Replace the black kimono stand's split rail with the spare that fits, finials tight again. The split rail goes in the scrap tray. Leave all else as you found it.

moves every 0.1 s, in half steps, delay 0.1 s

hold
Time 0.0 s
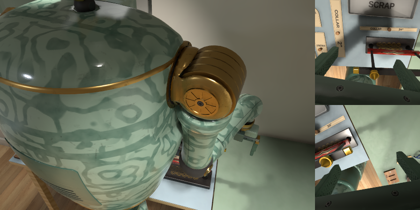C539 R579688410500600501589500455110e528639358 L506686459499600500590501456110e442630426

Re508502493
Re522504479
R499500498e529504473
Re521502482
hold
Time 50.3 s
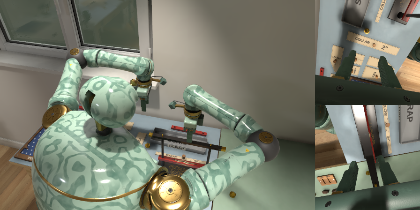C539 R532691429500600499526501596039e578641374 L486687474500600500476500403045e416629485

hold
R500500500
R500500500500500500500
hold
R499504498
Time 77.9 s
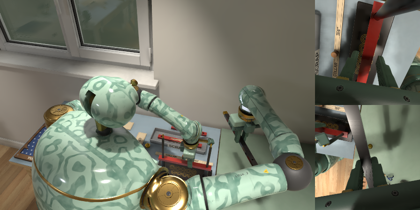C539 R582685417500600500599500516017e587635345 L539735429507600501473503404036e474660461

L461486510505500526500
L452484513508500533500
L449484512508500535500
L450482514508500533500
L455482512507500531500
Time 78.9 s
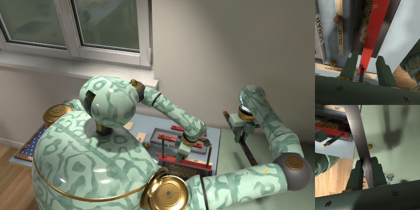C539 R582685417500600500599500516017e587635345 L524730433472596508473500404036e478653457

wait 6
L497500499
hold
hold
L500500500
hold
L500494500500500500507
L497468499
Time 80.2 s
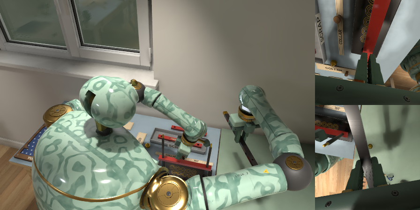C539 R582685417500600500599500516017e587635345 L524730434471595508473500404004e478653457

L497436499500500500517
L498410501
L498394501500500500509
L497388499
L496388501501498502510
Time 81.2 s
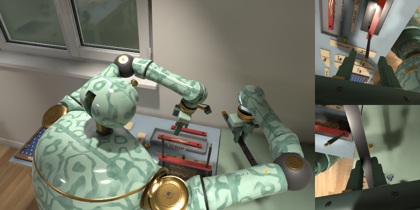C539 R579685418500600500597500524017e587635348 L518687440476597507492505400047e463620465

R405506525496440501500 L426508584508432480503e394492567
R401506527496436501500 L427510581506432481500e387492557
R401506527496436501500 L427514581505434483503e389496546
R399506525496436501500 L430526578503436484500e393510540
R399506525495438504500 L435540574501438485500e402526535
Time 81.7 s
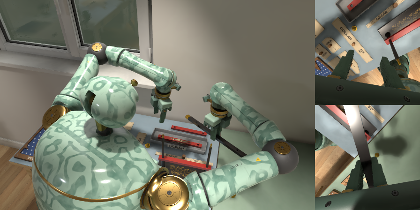C539 R554687425501600496569502572017e583636363 L498691462491600502552507415053e433620480

R401508527495438504500 L444564562500448487500
R407514525497442503500 L455584548499460490500
R434528517499458503500 L473598531500474494500
R465540508499478503500 L484604516501484497500
R490528501500492500500 L496608506
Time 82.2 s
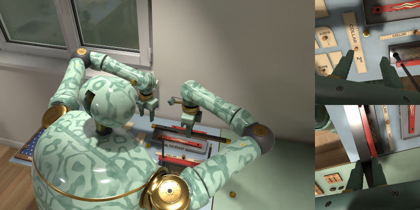C539 R532692430502600493528506596017e576641378 L486711475500600500581500441053e420633486

R497510499500498500500 L500610500499498498500
L499612498
L499608498
L501592497
L502570499
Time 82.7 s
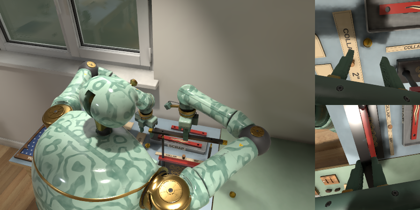C539 R531695431502600493526506596017e576642378 L486741476500600499582500443053e425651488

L502538499
hold
L499498498
L499498498
hold
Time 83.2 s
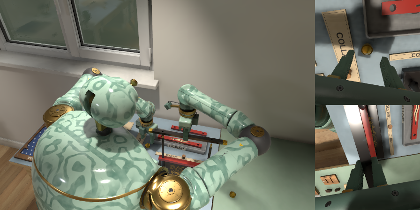C539 R531695430502600493526506596017e576642378 L486748476500600500582500442053e426654487

hold
hold
L502498499
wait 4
R501502497498500501500
R501506497496500501500
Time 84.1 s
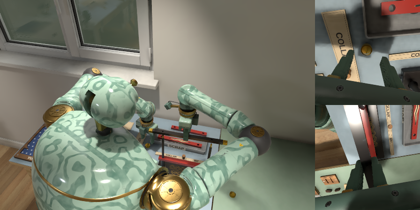C539 R531695430502600493526507596017e576642378 L486748476500600500582500442053e427654487

R500508500
R500510500
R500510500
R499510498
R497510499
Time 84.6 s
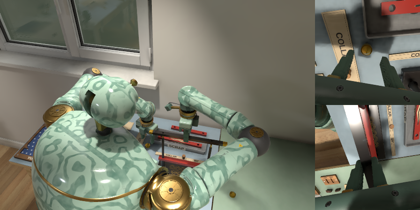C539 R532698430501600491526508596017e576644379 L486748476500600500582500442053e427654487

R497510499
R500510500
R500510500
R500510500502500499500
R500510500509500501500
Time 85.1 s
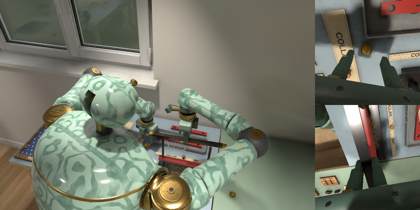C539 R531700430501600491526508596017e576646379 L486748476500600500582500442053e427654487

R499510498514500504500
R499508498514500504500
hold
hold
hold
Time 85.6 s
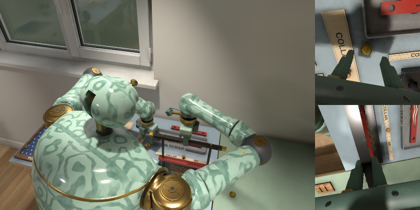C539 R531702430500600500526500596017e578650375 L486748476500600500582500442053e427654487

R499500498500500500523
hold
hold
hold
R499486498
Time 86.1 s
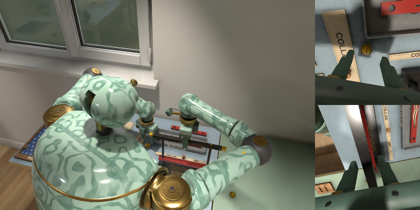C539 R531702430500600500526500596040e578650375 L486748476500600500582500442053e427654487

R501458497
R516440490
R544442476500504500503
R571460462500508500505
R588482454500508500500e534500422
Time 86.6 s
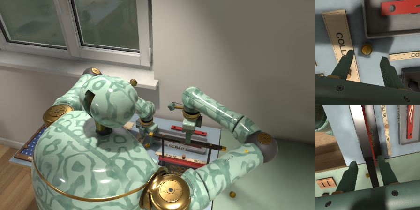C539 R540691426500600500529500596045e582642367 L486748476500600500582500442053e427654487

R593496450500508500503e531514419
R594502448497508499500e526516419
R594504448497508499503
R594508448500510500500
R593516450500510500500
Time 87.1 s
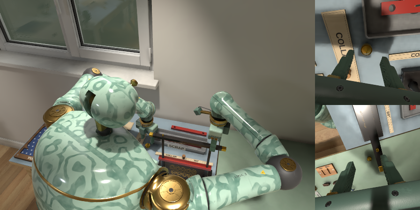C539 R562691414500600500535500594051e588646345 L486748476500600500582500442053e426654487

R589532452499508498500
R578550457499506498504
R562572465499506498500
R544590474
R524600485500502500500
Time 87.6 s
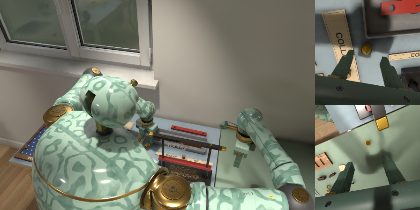C539 R583704403500600500542500591055e589655331 L486748476500600500582500442053e426654487

R510604492
R503606497
R499606498
R497606499
R496598499
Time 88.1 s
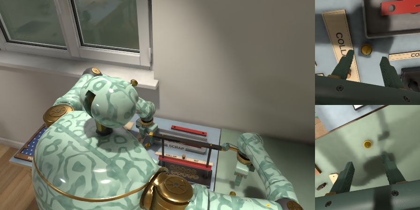C539 R586732402499600500542500591055e587668331 L486748476500600500582500442053e426654487

R496580501
R498554501
R498524501
R498506501
hold
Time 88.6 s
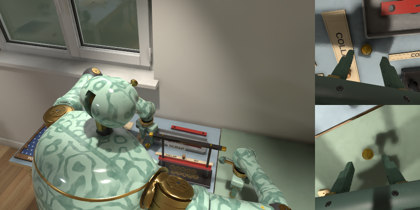C539 R585747402500600500542500591055e586674332 L486748476500600500582500442053e427654487

hold
R500522500499520498497 L497524499500522500500
R500544500499536498489 L496548499500540500491
R499554498500530500500 L497558499500532500500
R499548498500516500491 L499552498500516500491
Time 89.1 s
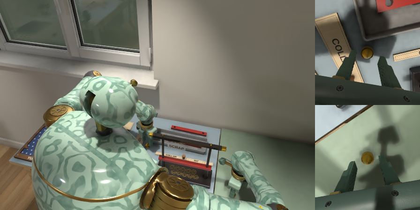C539 R586755402500600500557500582044e584677334 L486756476500600500569500428044e428660487

R497530499 L499532498
R500510500500502500465 L498510501502502499465
R499500498
hold
hold
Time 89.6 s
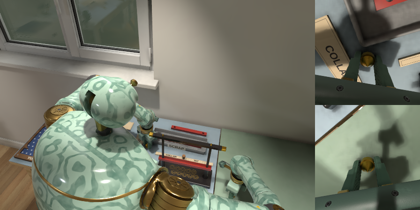C539 R585759402500600500560500580026e584679334 L486760476500600500567500426026e428663486

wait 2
R500472500500494500500 L500470500500498500500e499474504
R500444500500490500500 L500438500500494500500
R500416500500486500500 L497410499500490500500
R498404501500482500500 L497396499500488500500
R499396503501480502500 L497390499499488503500
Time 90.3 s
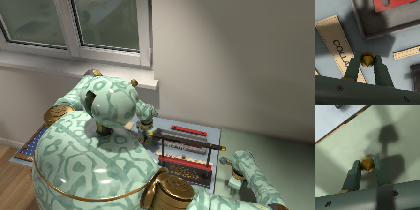C539 R585746402500600500553500585026e586672332 L486746476501600501571500429026e425651488

R501396502499480503500 L499390498499488503500
R500398500498482501500 L500390500500486500500
R500396500500482500500 L500390500500486500500
R498396501500480500500 L499390498499486503500
R497396503500478500500e506450504 L502390493499486503500
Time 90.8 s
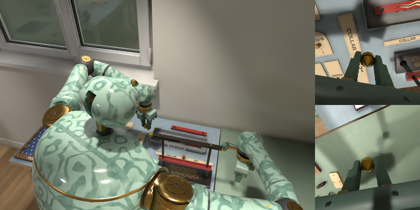C539 R585719402500600500537500593026e588661330 L486717476500600500579500438026e419634486

R492398507498472501500 L509392482500480500500
R483400512499462503500 L516398469500472500500
R470410523501448502500 L527412450500464500500
R457420534500434500500 L536428434500458500500
R441438544500420500500 L543452419500452500500
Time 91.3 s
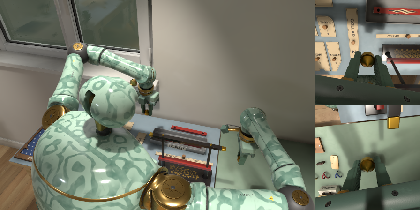C539 R581694406500600500502500600026e589650336 L490691468500600500592500460026e424615479

R428456553501412502500 L548472409500450500500
R421474560501408502500 L551488405500450500500
R423488559500410500500 L552498407499450498500
R434498549500424500500 L544502421499458498500
R449500535501444502500 L532502440497468499500
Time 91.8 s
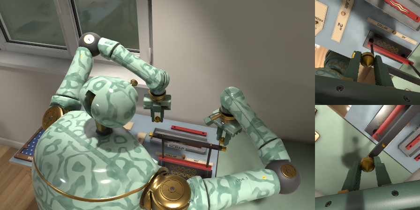C539 R562686420500600499429501571026e586650357 L504686444499600501600501504026e443603466

R471500519503470501500 L517500464497482499500
L506500487499494498500
hold
R499498498500500500500
hold
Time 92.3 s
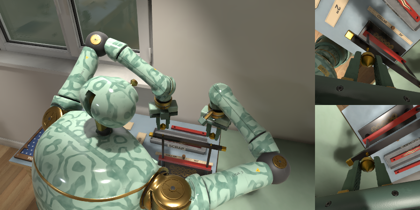C539 R557686423500600500417500556026e585651360 L507687438500600500599500515026e446602463

hold
R499518498 L499518498
R499538498 L501538497
R499542498 L502542499
R500534500 L500534500
R499522498 L497524499
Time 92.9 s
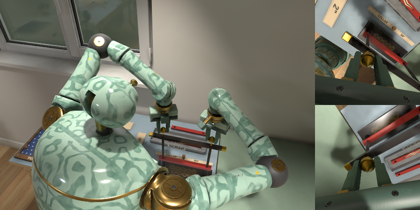C539 R557693423500600500417500556026e585657359 L507694438500600500599500515026e450606465

R499514498 L497516499
R499512498 L500510500
R498512501 L500510500
R498506501 L500506500
hold
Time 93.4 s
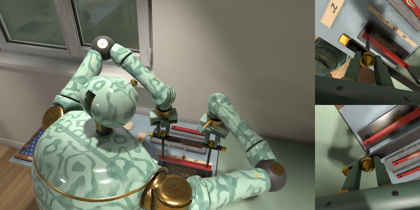C539 R557697423501600500417500556026e585659359 L507697438500600500599500515026e451607465

hold
R498504501500544500500 L499504498500544500500
R498504501500588500500e503482497 L499504498500586500500
R498504501500606500500 L499502498498606501500
R500504500500608500500 L501502497498608501500
